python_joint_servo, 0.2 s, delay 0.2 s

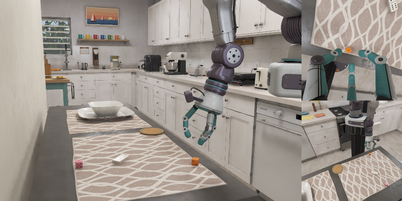R joints -41 55 137 -32 97, 304 211 76, 26 22 -94, 56 -83 -4, 39, tips 0 -31 123, 21 12 122, -21 12 122. Torso joints 837. Camera 102 890 291, 44 -88 -16, -89 -45 0
arm.servo_j([-0.708, 0.954, 2.399, -0.555, 1.685])
arm.gripper.move(0.039)
arm.move_thumb(0.000, -0.031, 0.123)
arm.move_index(0.021, 0.012, 0.122)
arm.move_middle(-0.021, 0.012, 0.122)
torso.move(0.837)

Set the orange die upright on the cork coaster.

arm.servo_j([-0.713, 1.069, 2.361, -0.630, 1.677])
arm.gripper.move(0.045)
arm.move_thumb(0.000, -0.030, 0.123)
arm.move_index(0.025, 0.015, 0.123)
arm.move_middle(-0.025, 0.015, 0.123)
